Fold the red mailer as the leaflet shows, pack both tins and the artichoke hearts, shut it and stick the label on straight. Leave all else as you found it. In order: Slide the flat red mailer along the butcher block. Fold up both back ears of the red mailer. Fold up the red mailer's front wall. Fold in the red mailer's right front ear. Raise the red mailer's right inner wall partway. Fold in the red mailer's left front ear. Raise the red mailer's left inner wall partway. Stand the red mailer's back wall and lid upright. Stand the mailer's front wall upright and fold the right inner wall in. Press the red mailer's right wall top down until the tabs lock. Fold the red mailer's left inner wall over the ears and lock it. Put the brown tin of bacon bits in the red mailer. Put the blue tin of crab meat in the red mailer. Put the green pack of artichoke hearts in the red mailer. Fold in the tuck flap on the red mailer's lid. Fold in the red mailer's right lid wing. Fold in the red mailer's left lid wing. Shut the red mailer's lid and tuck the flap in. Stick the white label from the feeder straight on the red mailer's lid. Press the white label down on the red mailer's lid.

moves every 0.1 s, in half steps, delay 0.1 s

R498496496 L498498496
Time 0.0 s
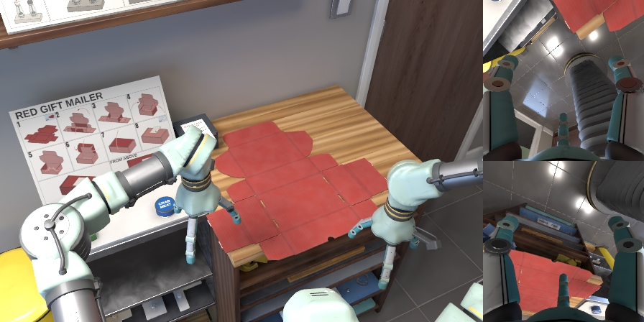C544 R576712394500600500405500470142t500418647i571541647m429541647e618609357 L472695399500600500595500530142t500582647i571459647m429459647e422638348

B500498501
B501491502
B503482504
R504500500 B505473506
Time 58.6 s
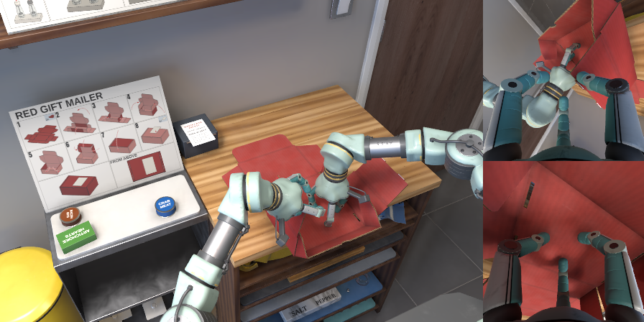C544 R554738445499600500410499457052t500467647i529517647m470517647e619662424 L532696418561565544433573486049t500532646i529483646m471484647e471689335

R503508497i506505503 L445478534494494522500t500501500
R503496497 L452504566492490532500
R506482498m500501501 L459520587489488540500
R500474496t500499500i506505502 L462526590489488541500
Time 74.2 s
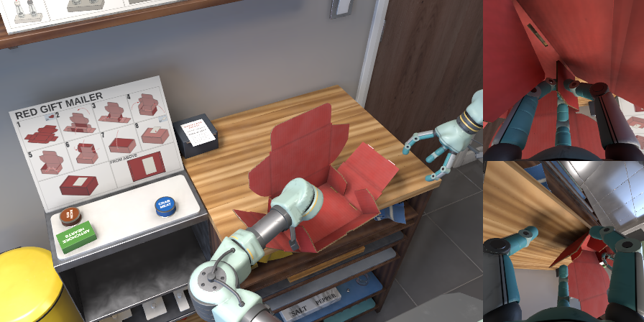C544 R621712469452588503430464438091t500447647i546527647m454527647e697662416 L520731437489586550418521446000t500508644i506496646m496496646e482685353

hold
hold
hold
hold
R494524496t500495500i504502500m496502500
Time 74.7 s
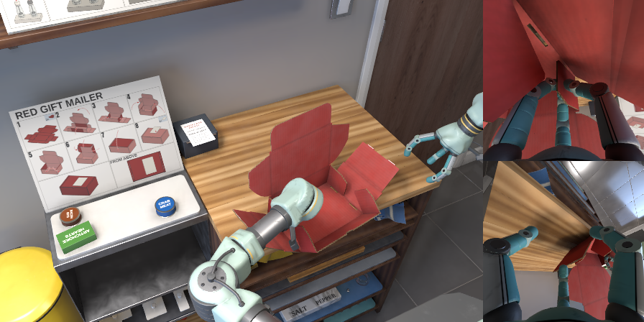C544 R623714471452588503430465438091t500447647i546527647m454527647e697664416 L520731437489586550418521446000t500508644i506496646m496496646e482685353

R487548495t500487500i511506500m489506500
R477556486t500483500i515508500m485509500
R465538478498502501500
R454516469500506504500
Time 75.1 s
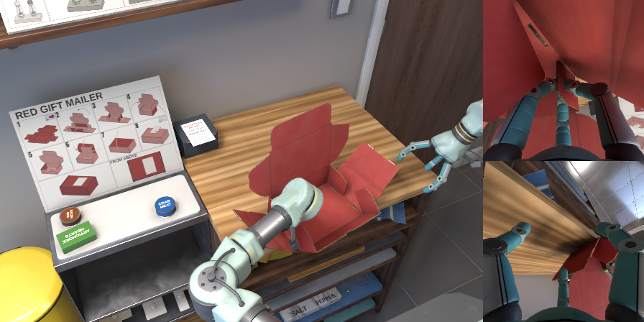C544 R620722470453588503430465438118t500433647i558533647m442533647e697666417 L520731437489586550418521446000t500508644i506496646m496496646e482685353

R450502465501508506500
R449492461503510512500
R446486460502510514500
R438490457503514518500e504502498
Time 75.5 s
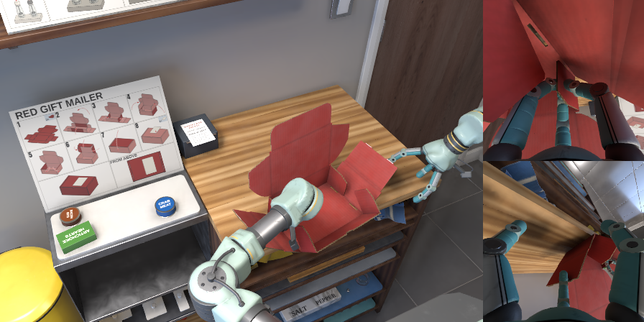C544 R612723464449586506429462441126t500430647i561535647m439535647e697668417 L520731437489586550418521446000t500508644i506496646m496496646e482685353

R432494453503516518500
R426500449509516520500
R424504450510514519500
R426510453517510519500
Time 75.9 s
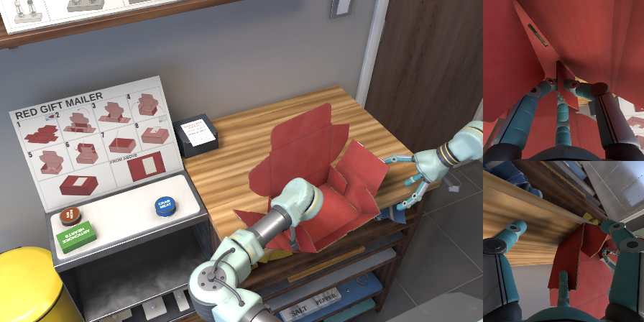C544 R600722456441579514428456446126t500429647i561535647m438535647e698668417 L520731437489586550418521446000t500508644i506496646m496496646e482685353

R430512458519506518500
R450510469
R473504483508502508500m501501500
hold
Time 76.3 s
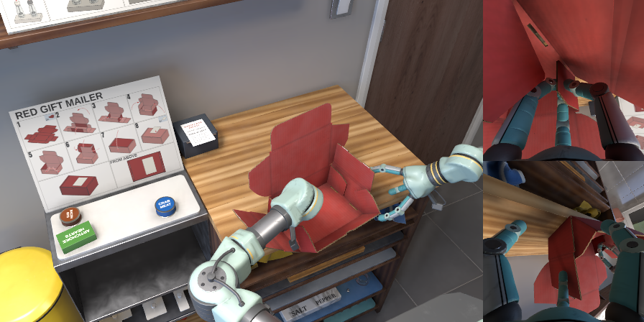C544 R589724450434572523430454445126t500429647i562535647m438535647e695671419 L520731437489586550418521446000t500508644i506496646m496496646e482685353

R497498499
hold
R496498500t500504500i497499500m504499500 L500524496
R488496507502502499500t500512500i490495500m511495500
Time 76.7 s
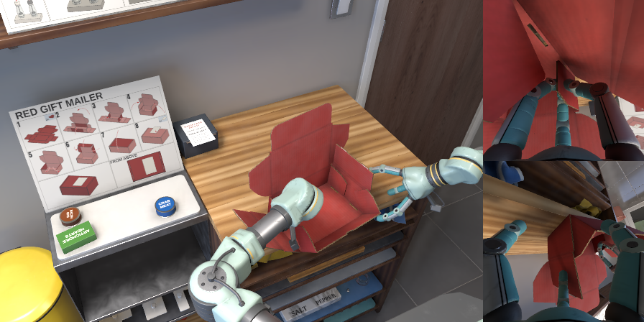C544 R589723450434571524430453445125t500429647i561535647m439534647e695671419 L521731437489586550418521446000t500508644i506496646m496496646e482685353

R478494514504504500500i490495500
R473492518505506502500t500508500i490494500m511495500
R472492516503506503500t500504500i502501500m511495500
R475494513t500503500m511495500
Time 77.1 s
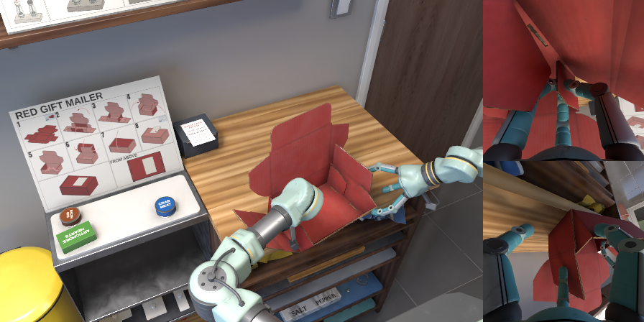C544 R586723452434570527430454446101t500441647i552529647m451527647e693671420 L521731437489586550418521446000t500508644i506496646m496496646e482685353

R476494510503502501500t500505499m511495500e474492511
R477494503503500501500t500507499m511495500
R478494500504498500500t500509500i500501500m511496500
R477494497504494500500t500508500m506500500
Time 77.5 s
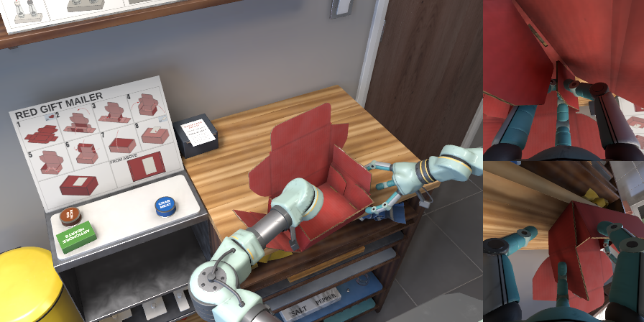C544 R583722454433568529429454446091t500448646i557532647m461519646e690671422 L521731437489586550418521446000t500508644i506496646m496496646e482685353

R474496496504492498500t500509500m506501500
R469500494503492501500t500511500m505502501
R464502491501496502500t500502500i494498501m505502500
R462506488499498503500t500509498i480490501m516497496
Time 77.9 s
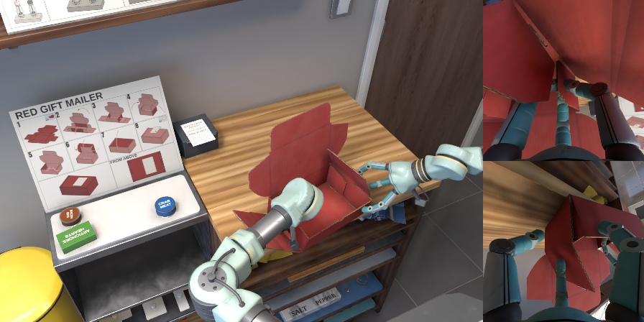C544 R579721454432567528431454443078t500460647i558532647m467512645e687670423 L520731437489586550418521446000t500508644i506496646m496496646e482685353

R464506481496500502500t500508497i478489500m517497495
R466510477494498502500t500507498i485493499m512500498
R471512473493498499500t500503500i495499499m508503501
R473516477494494492500
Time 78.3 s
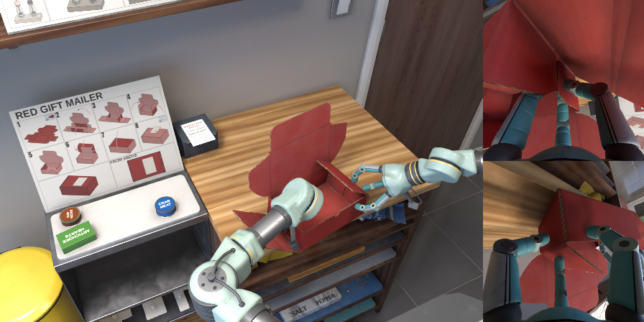C544 R574721452430566527432452444056t500467644i543521646m474506643e684672424 L521731437489586550418521446000t500508644i506496646m496496646e482685353

R474516480497490482500m507504501
R482518488501482471500e449462513
R483522492504472464500e438454513
R490526498505456465500m505502500e446456510
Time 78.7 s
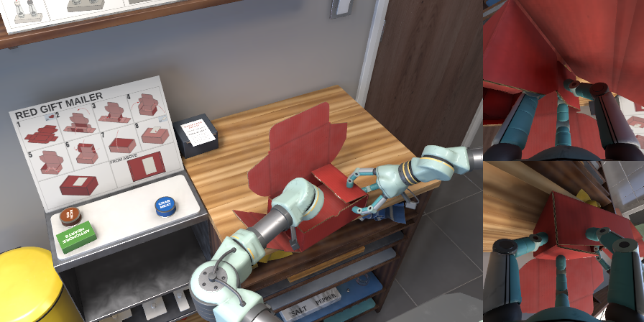C544 R572723450436573523431459440056t500465645i541523646m475508644e679669426 L521730437489586550418521446000t500508644i505496646m496496646e482685353

R495528504505442470500t500504500
R503528507504432472500t500504500m506502500
R505528507505424472500
R508528503508418468500
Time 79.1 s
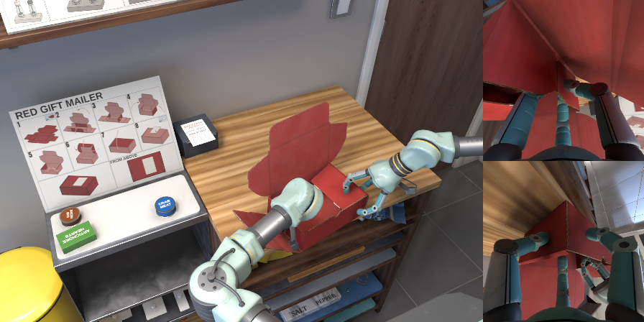C544 R572726451445583508449474418056t500466645i541523646m476512645e671663427 L520730437489586551418521446000t500508644i505496646m496496646e482685353

R511528500516416465500
R512526497525420461500
R514526496531426465500
R514524496534432473500i499500500m506497498
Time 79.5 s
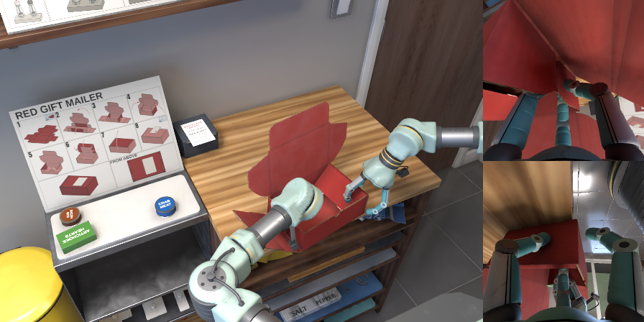C544 R575730451463593495489490401056t500467645i541523646m476513646e662662429 L520730437489586550418521446000t500508644i505496646m496496646e482685353

R511526500532444484500t500506499i495497499m510495497
R506524504527456493500t500507499i494497499m511496497
R497518512516476497500t500508499i493496499m511496497
R489514515
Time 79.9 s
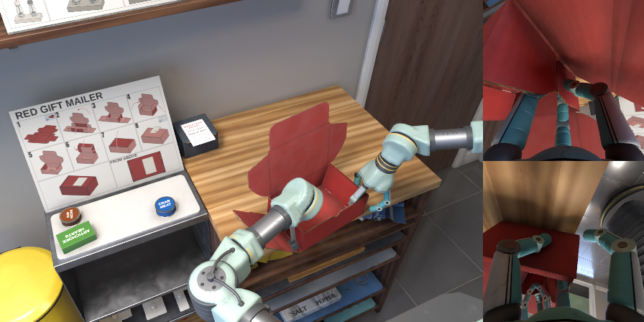C544 R576733452472596503520509402046t500471645i537521646m481509644e657659428 L521730437489586551418521446000t500508644i505496646m496496646e482685353

R488510512t500503500i499499500m506498499
R491506504500500500500i502501501m503498501
R493502499t500497502i504502501m501499501
Rt500496502i504502501m500499501
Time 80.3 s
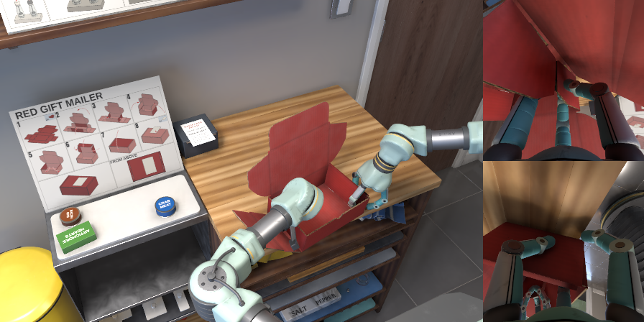C544 R576735454472596504521510403039t500476644i535520646m484510645e656660429 L521730437489586551418521446000t500508644i505496646m496496646e482685353

Ri503502500
Rt500496502i503502500m499500500
hold
Rt500496502
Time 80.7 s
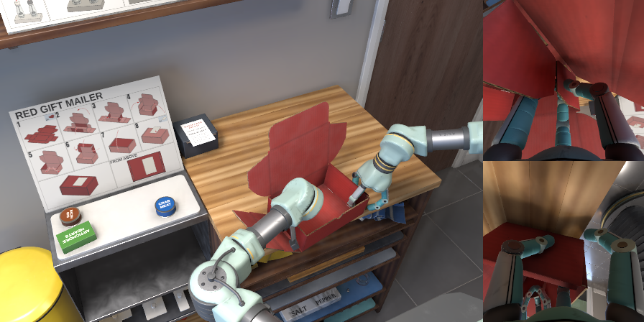C544 R576735454472596504521510403045t500475645i539522646m482510646e656660429 L521730437489586550418521446000t500508644i505496646m496496646e482685353

Ri501501500m501500500
Rt500498501i499499500m503498499
R496502500500496500500t500508498i486492498m514492494
R497502503t500516494i475485493m524486486
